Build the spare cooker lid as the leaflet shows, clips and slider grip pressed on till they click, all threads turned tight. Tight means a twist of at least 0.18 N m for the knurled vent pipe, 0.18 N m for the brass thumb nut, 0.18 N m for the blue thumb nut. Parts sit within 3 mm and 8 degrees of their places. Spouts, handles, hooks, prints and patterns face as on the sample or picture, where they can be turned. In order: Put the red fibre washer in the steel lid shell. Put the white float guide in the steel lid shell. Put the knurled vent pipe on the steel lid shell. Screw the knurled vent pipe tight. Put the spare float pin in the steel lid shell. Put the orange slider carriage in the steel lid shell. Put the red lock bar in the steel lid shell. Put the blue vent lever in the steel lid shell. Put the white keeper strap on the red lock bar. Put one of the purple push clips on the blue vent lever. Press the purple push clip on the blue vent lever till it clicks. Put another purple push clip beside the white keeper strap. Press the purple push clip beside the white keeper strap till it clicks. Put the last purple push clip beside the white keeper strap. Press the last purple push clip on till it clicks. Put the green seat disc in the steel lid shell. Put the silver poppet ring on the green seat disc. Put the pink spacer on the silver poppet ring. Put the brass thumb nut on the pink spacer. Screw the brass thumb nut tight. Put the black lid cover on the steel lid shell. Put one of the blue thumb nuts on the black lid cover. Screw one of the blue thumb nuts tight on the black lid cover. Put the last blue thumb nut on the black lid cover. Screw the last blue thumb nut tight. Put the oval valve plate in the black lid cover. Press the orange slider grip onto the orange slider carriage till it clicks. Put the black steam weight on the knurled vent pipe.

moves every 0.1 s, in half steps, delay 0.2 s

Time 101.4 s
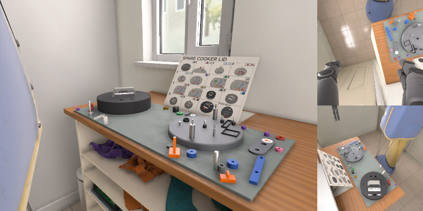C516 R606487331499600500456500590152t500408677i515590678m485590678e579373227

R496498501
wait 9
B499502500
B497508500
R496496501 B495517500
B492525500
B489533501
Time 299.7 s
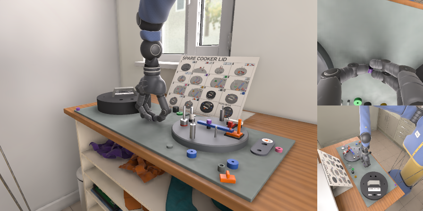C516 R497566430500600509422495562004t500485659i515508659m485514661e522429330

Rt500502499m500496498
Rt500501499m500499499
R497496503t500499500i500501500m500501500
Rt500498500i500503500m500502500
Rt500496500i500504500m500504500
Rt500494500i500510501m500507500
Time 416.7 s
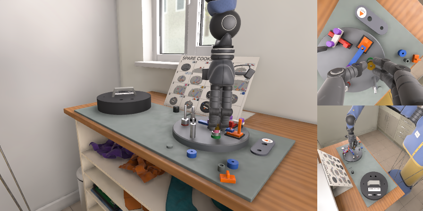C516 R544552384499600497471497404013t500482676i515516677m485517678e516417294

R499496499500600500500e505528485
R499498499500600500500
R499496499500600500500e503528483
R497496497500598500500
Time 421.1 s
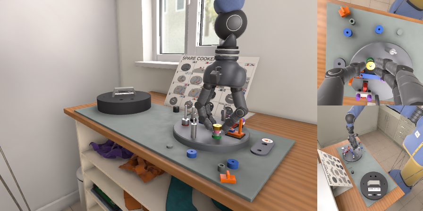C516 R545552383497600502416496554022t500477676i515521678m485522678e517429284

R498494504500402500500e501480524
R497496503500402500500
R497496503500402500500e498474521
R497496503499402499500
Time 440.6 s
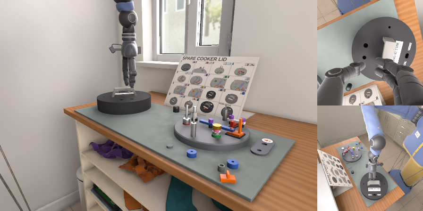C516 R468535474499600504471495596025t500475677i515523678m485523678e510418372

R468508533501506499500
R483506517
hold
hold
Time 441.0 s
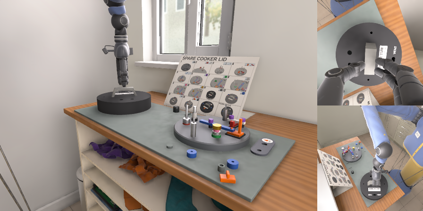C516 R460537484499600504477495597025t500475677i515523678m485523678e504419385

hold
Rt500496500i500503500m500504500
R499502501t500488500i500512500m500512500
R499504501m500512500
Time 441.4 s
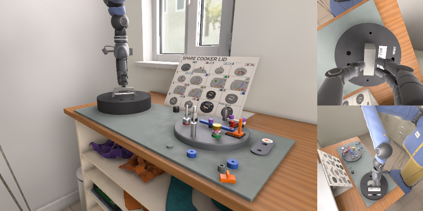C516 R460537484499600505477495597025t500475677i515523678m485523678e504420386

R499504501
R497512500
R499522499
R500524500
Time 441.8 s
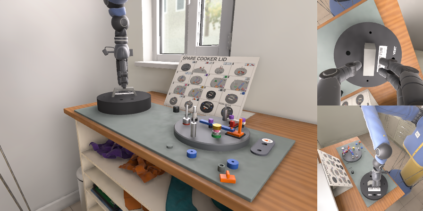C516 R460538484499600505477495597048t500464677i515534679m485535678e504420386

R499518501
R497510500
hold
hold
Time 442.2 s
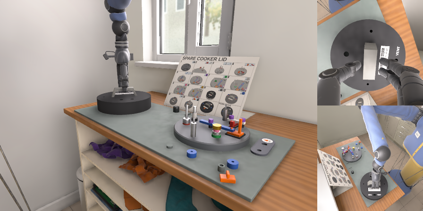C516 R460543484499600505477495597049t500464677i515535679m485535678e505424386

hold
Rt500505500i500495500m500495500
Rt500506500i500494500
Rm500495500
Rt500506500i500494500m500495500
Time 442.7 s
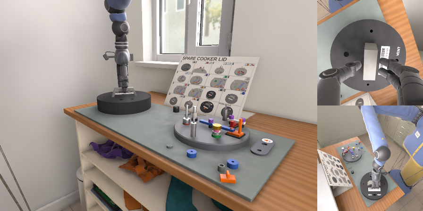C516 R460543484499600505477495597045t500466677i515533679m485534678e505424386

Rt500506500i500494500m500495500
Rt500506500i500494500m500495500
Rt500500499i500498500m500495500
Rt500502499i500498499m500499500
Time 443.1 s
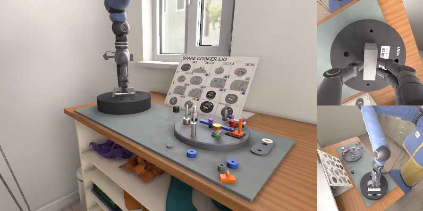C516 R460543484499600505477495597033t500472677i515527679m485528678e505424386

Rt500509497i500493497m500495498
Rt500517495i500487496m500490497
R496496501t500522492i500483495m500485495
R496484501
R499466501
R501444499500498500500
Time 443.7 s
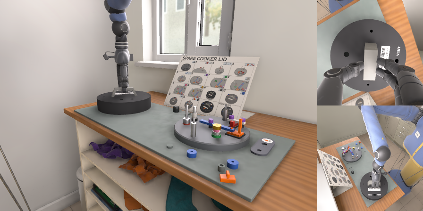C516 R460543484499600505477495597029t500474677i515525678m485526678e505424386

R504426493500490500500e496454479
R519420479500462500500e498440460
R535428464500434500500e503438445
R552450448500418500500e509450434
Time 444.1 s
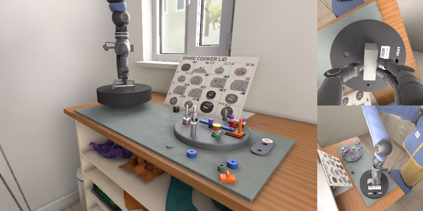C516 R462531483498600505470495595029t500474676i515526678m485526678e504417383

R564468439500416500500e513460430
R568482435499416499500e513470432
R567486437499416499500e509470437
R564490437499418499500e504470441
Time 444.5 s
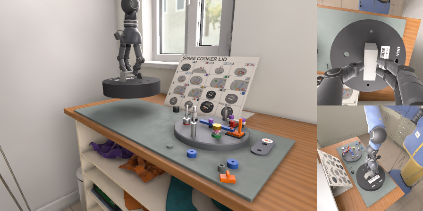C516 R474522471496600504422494562029t500474676i515525678m485526678e506406369

R564488437499420499500e503470442
R564488437499420499500e499470446
R564488437499418499500e497470450
R565488438499418499500e494470453
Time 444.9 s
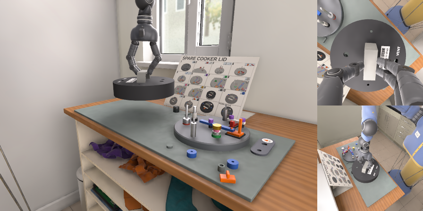C516 R488521457495600501400495505029t500474676i515525678m485526678e507399355

R564488439499420499500e493470457
R563490438499420499500e493472457
R563488438499420499500e490472460
R563488438500420500500e487472460
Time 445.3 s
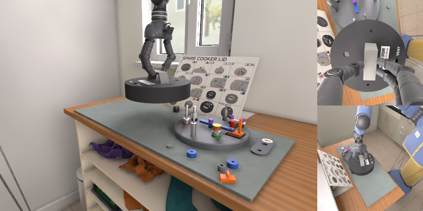C516 R503519442495600498415495447029t500474676i515525678m485526678e506392344

R564488437500420500500e487472460
R564488437499420499500e488474464
R563488438499420499500e487474466
R563488438500418497500e487476466
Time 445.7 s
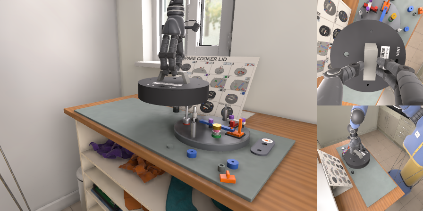C516 R517518428497600496460495408029t500474676i515525678m485526678e503385334

R564488437500418497500e485478464
R565490435499418499500e487480466
R565502435499416499500e492488471
R561516439499418499500e499498476
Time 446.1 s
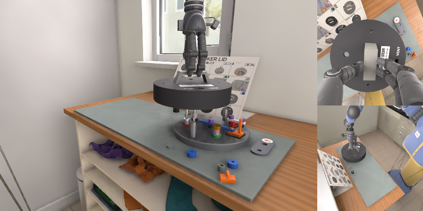C516 R532517414501600495520495402029t500474676i515525678m485526678e500379325

R545536455500436500500e521530472
R525548474500460500500e540562470
R509548489500480497500e545572474
R500538497500494497500e539564480
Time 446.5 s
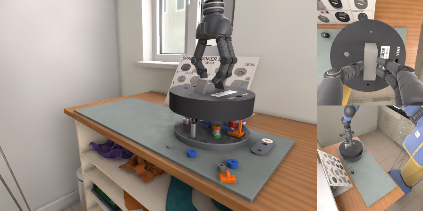C516 R544523403502600496567496425029t500474676i515525679m485526678e500379319

R496520501e529548487
R494506503e520536492
R496500501e514530492
Re513528493
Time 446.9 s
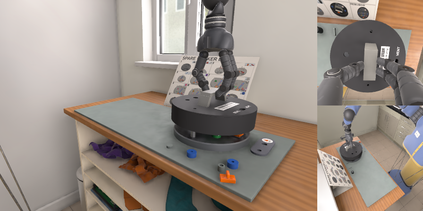C516 R545531402503600497571495429029t500474676i515525679m485526678e508392313

R497498500
hold
hold
hold
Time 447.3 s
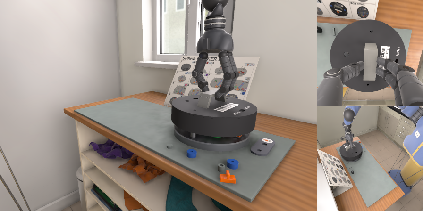C516 R545532401503600497570495429029t500474676i515525679m485526678e509395312

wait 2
R499496501e509518497
Re514528495
R499498501e514528492
R497498500e514530492
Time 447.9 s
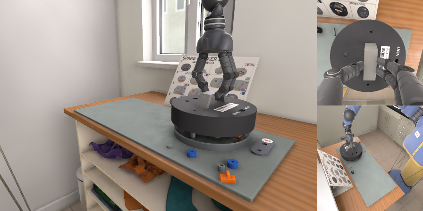C516 R545532402503600497570495429029t500474676i515525679m485526678e510396311

R496500498e513530490
R494500500e512528492
R496500501e511528495
R497504503e511528497
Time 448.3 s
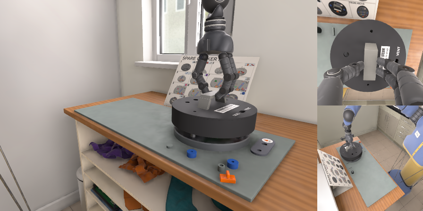C516 R545533402503600497570495429029t500474676i515525679m485526678e512402309

R499506501e510524499
R497504500e507516502
R497506500e506512503
R496506501e504510504
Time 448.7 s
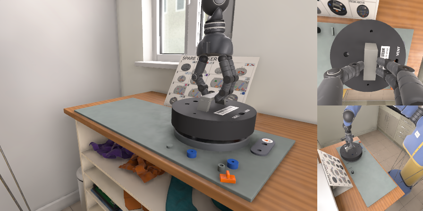C516 R545535402503600497570495429029t500474676i515525679m485526678e514406308

R496506501
R496506501
R497504500
R497504500
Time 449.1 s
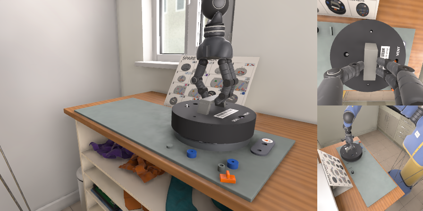C516 R545537402503600496570495429029t500474676i515525679m485526678e515408308

R497504500
R497506503
R497502503
hold
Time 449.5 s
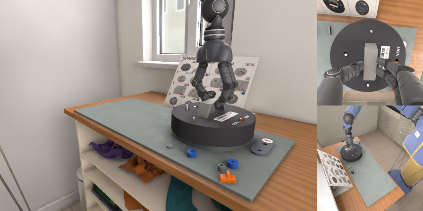C516 R545539401503600496570495429029t500474676i515525679m485526678e515409308

hold
R497498500t500515495i500486495m500488496
Rt500506499i500495499m500495499
R497496500t500499500i500501500m500501500
Rt500498500i500502500m500502500
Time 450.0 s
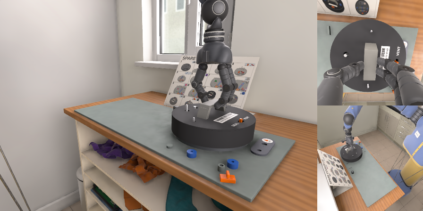C516 R545540402503600497570495429029t500474677i515525678m485526678e515409308

Rt500497499i500503500m500503500
Rt500497500i500504500m500504500
Rt500495500i500505500m500505500
Rt500497500m500503500
hold
Ri500500499
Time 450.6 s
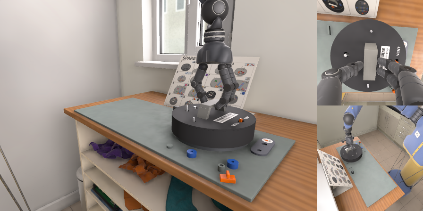C516 R545540402503600497570495429039t500469677i515530679m485530678e515409308

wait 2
R496492501
R494478500
R492462494
R478462468
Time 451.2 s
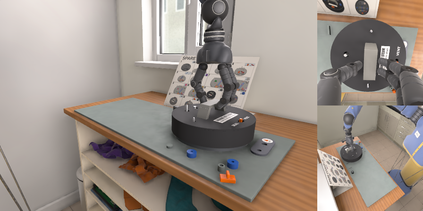C516 R545540402503600497570495429042t500467677i515531678m485532678e515409308

R461474438501502501500
R446500411e486506406
R438522396501500501500e483516395
R434542395500500503500e484530396
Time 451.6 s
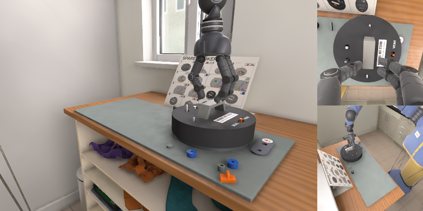C516 R541534395503600497570496429042t500467677i515531678m485532678e513406299

R438552402500500503500e486542403
R452562429500500503500e493546429
R470572457500500503500e504550460
R485566481e513558482
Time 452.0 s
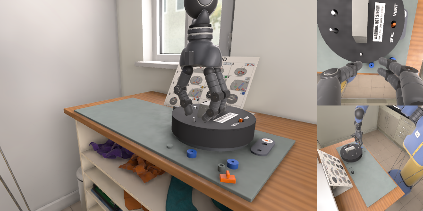C516 R527542373502600498570497429042t500467677i515531678m485532678e509411277

R492550494e515562483
R496524498e509542489
hold
R497496500
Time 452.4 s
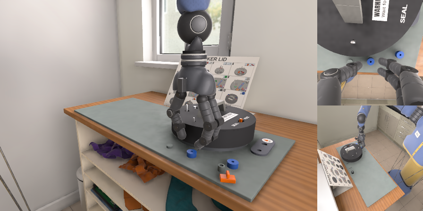C516 R523556367501600499570498429042t500467677i515531678m485532678e511423271

hold
hold
hold
R499498501
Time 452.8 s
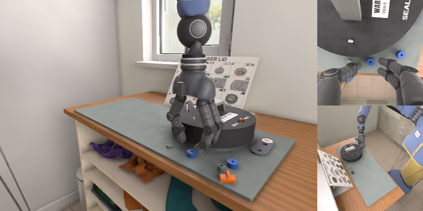C516 R523557366501600499570498429042t500467677i515531678m485532678e511424271

hold
R497498503
hold
hold
hold
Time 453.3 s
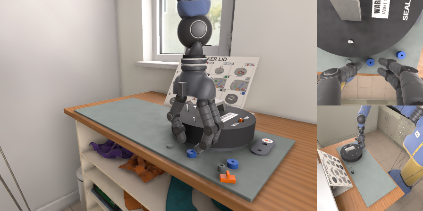C516 R523557366501600499570498429042t500467677i515531678m485532678e511424271

R497510500t500505500i500496500m500495500
R497524500
R497526500t500505500i500496500m500495500
R497518500t500503500i500496500m500496500e505530490
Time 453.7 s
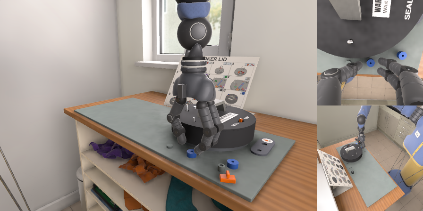C516 R523559366501600498570498429038t500469677i515530678m485530678e511425271

R497508500t500503499i500498500m500497499
Rt500501500i500498500m500498500
Rt500503499m500498499
Rt500506499i500496499m500495499
